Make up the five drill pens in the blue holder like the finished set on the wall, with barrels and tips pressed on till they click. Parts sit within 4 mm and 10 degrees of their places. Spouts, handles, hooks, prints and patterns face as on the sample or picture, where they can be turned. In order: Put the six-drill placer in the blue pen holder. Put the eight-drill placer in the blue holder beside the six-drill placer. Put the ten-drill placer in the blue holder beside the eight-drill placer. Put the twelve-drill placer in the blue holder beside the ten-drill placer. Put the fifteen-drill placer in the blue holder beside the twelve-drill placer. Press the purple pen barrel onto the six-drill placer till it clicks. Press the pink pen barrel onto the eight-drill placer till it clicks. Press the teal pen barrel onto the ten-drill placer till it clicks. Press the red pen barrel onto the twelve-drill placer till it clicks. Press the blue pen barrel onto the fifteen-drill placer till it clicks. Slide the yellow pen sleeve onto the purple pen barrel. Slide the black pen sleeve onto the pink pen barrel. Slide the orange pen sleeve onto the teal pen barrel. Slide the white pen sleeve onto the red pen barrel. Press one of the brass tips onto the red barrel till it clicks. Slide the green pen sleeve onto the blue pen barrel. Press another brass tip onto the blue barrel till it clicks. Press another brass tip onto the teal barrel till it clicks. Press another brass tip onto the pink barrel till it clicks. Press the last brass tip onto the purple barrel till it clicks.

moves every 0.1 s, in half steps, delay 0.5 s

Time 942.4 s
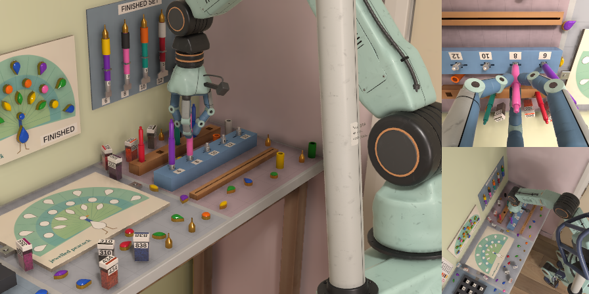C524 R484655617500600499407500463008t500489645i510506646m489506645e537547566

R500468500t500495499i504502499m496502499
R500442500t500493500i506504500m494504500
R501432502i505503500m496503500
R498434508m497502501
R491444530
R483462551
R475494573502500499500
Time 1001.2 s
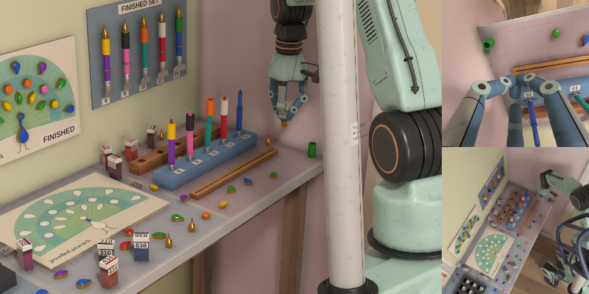C524 R536651639500600500402500479000t500493647i507504647m493504647e558540570

R412486500500490500500
R433508503498492501500m505497498
R457516504499494503500m505497497
R482510502
Rm504498497
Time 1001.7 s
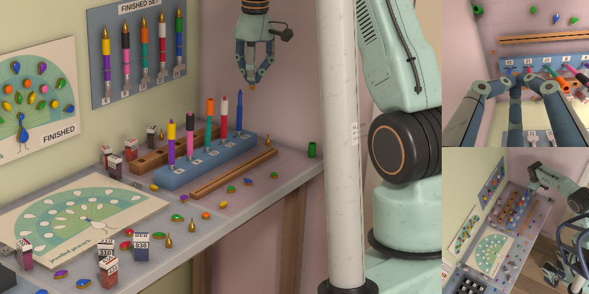C524 R516631640500600500405500468000t500494647i507504647m493504646e554539566

Rt500503498i496497497m503499498
R500500500
R500504500i496497498
R503514501499500503500m504498498
R506520501498500504500
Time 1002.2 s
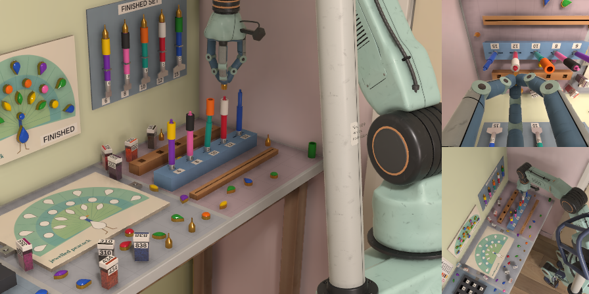C524 R503632641500600500407500463000t500494647i507504647m493504646e547544570

R503518501
R500514500
R500510500
R500512500
R498522501
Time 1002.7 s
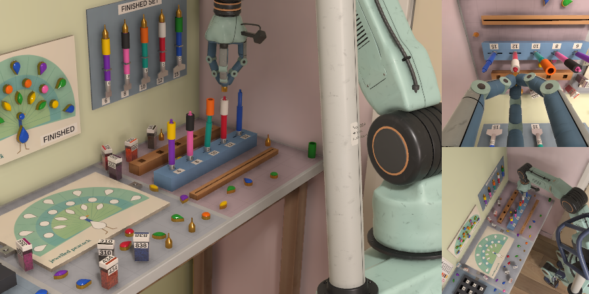C524 R503634641498600499407498463000t500494646i507504647m493504646e547544570

R497526499i495497497
R500522500i494497497m505498498
R500512500t500504498m506497497
R500506500
R500502500
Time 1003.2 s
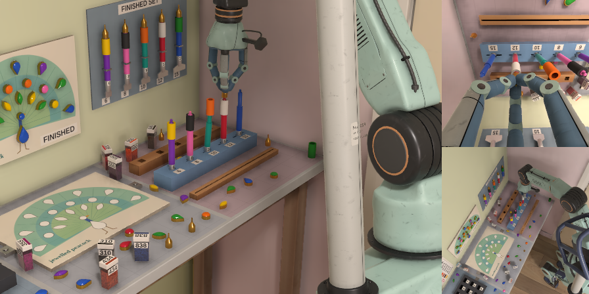C524 R503638641498600499407498463000t500494646i507504647m493504646e547545571

hold
hold
Rt500502499i497498498m503498498
R498502501t500501500i499500500m501500500
R498500501t500498500i502501500m498501500
R501496502t500496500i503502500m497502500
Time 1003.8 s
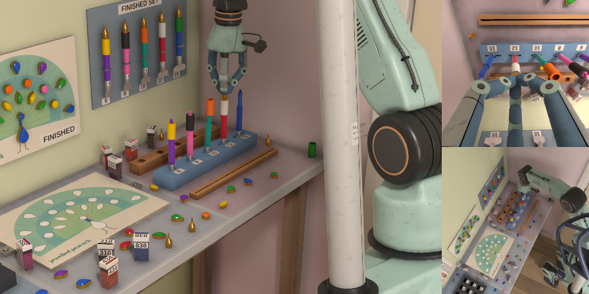C524 R503639641498600499407498463000t500494646i507504646m493504646e547545571

R504482500500502500500t500491500i507504500m493504500
R512468500502504499500t500486500i511507500m489506500
R532466498503508498500
R554476499507512496500i506504500
R569494501507516493500
R580512503507518493500
R578536507509520492500
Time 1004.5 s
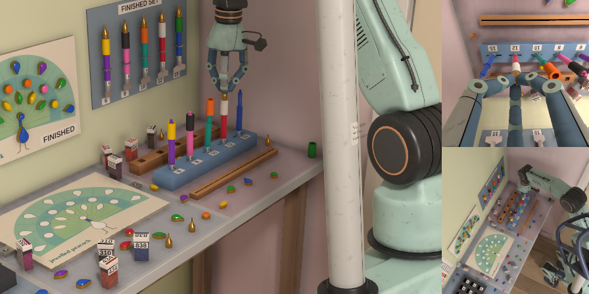C524 R503637641498600499407498464007t500489646i510506646m490506646e547545571

R576554508512522492500
R573564506512522492500
R570566502512522492500
R569566496512522492500
R568566492513522494500
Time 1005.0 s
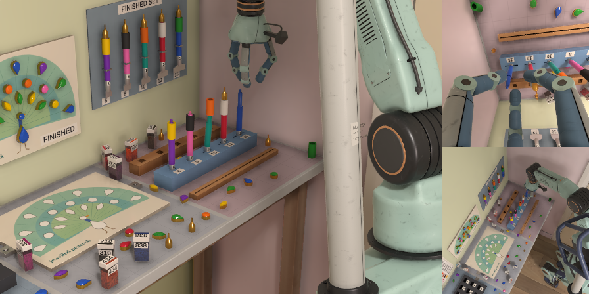C524 R519633641502600505403503475029t500478646i519511646m480511646e554539565

R566564488515522493500
R561560487513522494500
R546550490511516495500
R529536493508510497500
R511518495504506500500
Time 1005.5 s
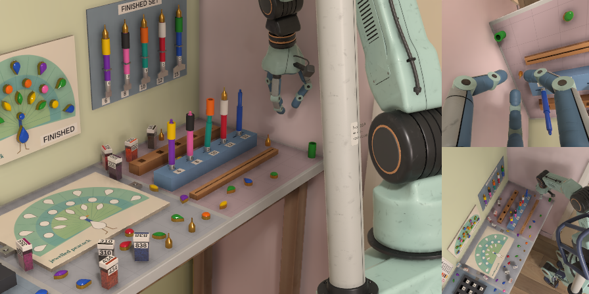C524 R539650642511598514401511497029t500478646i519511646m480511646e557538566

R503506498
hold
hold
R500514500
R500528500
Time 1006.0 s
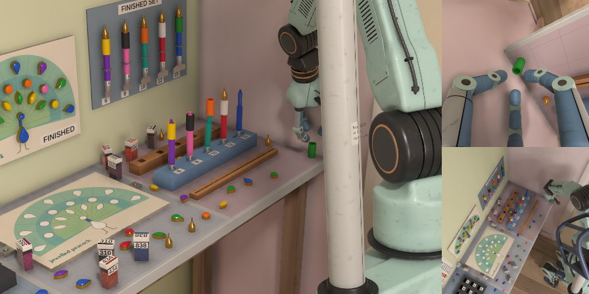C524 R554665640517596522402514515029t500478646i519511646m480511646e558540569

R498532501
R500526500
R500514500
hold
hold
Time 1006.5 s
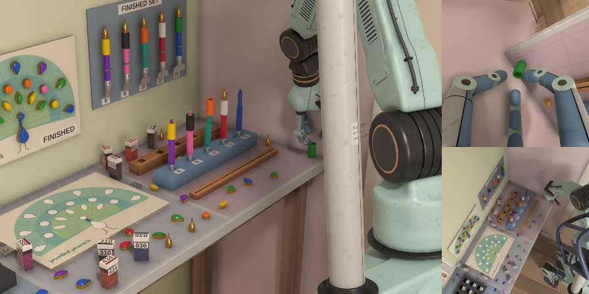C524 R554667639517596522402514516029t500478646i519511646m480511646e558540570

hold
Rt500504500i496498500m503498500
hold
Ri496498500m503498500
Rt500504500i496497500m504498500
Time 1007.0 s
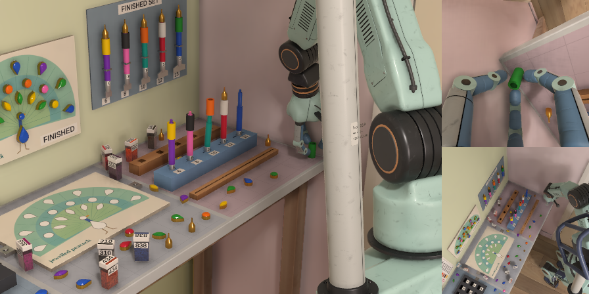C524 R554672639517596522402514516029t500478646i519511646m480511646e557543574

Ri496497500
Rt500504500i496497500m504498500
Rt500504500i495497500m504498500
Rt500501500i498499499m501499500
Rt500504498i493496496m506497497
Rt500508496i489494493m511494494
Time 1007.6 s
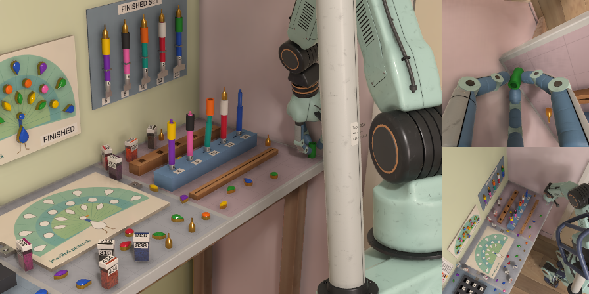C524 R554672639517596522402514516019t500483646i515508647m484509646e557543573

R499490498t500509495i488493493m512494493
R499468498
R491450504500498500500
R473444510499496498500i488494493
R460438516497492499500
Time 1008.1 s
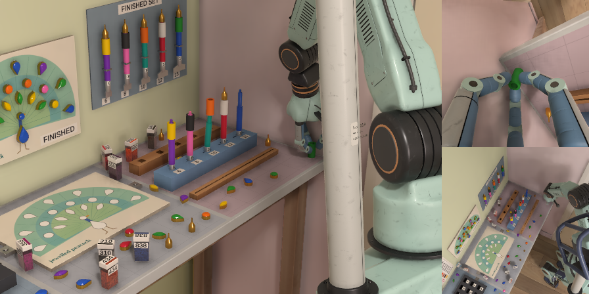C524 R554672639517596522402514516014t500485646i512507647m486508646e557543573

R453430523497490502500
R449424528497488502500
R449422528496484500500
R451422527496480500500i488495493m509493494
R451422524497478502500
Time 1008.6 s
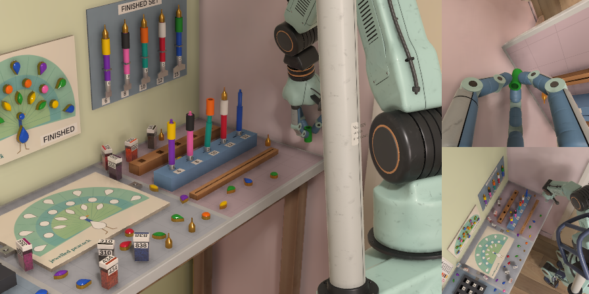C524 R550661640518596522402515514013t500486646i512506646m487508646e558539568

R446428520497476502500
R435442513495472503500
R426464507495470503500
R422484508497470502500
R432500508498474504500
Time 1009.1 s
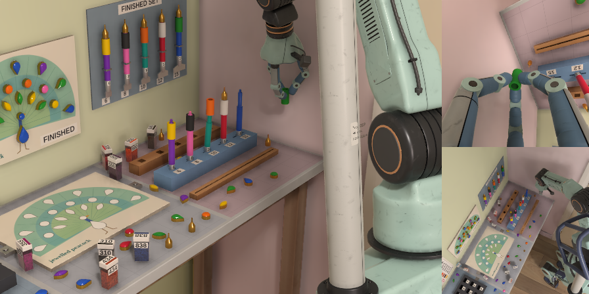C524 R536640648513597521401514498013t500486646i512506646m487507645e557537564

R452512507498480504500
R474512505499488503500
R489506502
hold
hold
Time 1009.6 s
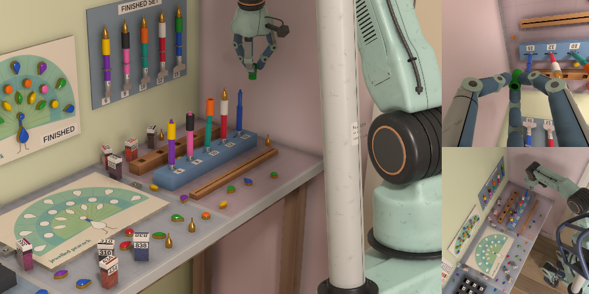C524 R517629651506598520405511471013t500486646i512507646m487507645e553539565

hold
R501512502496500498500
R503524501495498496500
R501526502496500498500
R500522500499500498500
R500518500i489494494m510495495
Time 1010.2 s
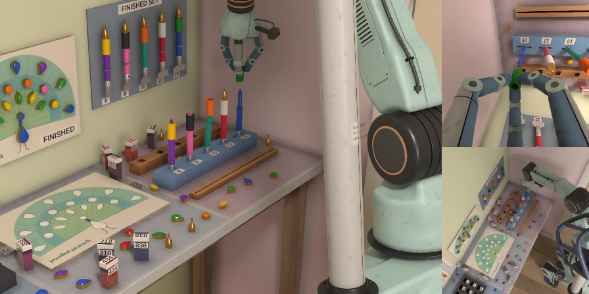C524 R512631652503598520407510464013t500486646i512507646m487507645e550541567

R500514500
R500516500
R500520500
R500528500
R500534500
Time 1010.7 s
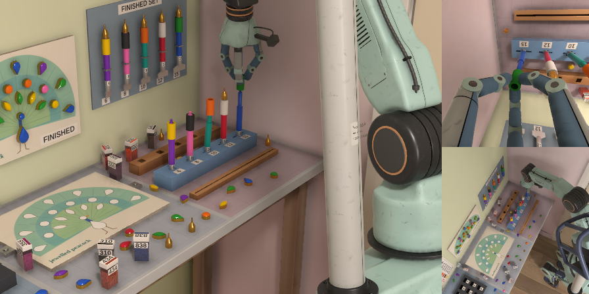C524 R512636652505598517408511463013t500486646i512507646m487507645e549543570

R500534500
R500532500
R501526502
R501520502
R500510500
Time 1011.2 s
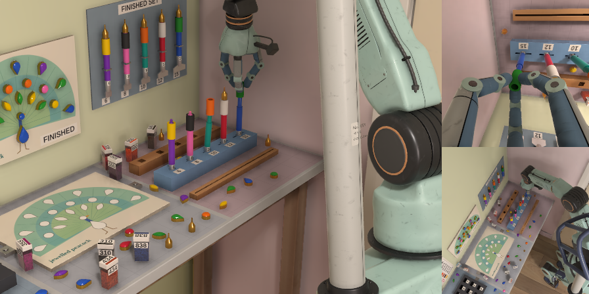C524 R512641652505598517408511464012t500486645i512506646m487507645e548544571

R500502500
hold
hold
R500500500t500506498i491496496m507495497
R500498500t500502499i497498499m503498499
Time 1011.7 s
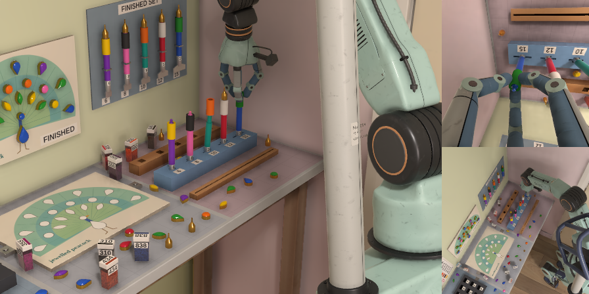C524 R512647652505598517408511464012t500486645i512506646m487507645e547546573

R500498500t500499500i501500500m499501500
R500494500t500497500i502501500m498502500
R502476499
R504460500500502500500
R521462499498510501500i502502500m500499500
R538476500497518502500t500499500i503502500m499500500
R549502502497522502500t500498501
R554528503497526502500m499501501
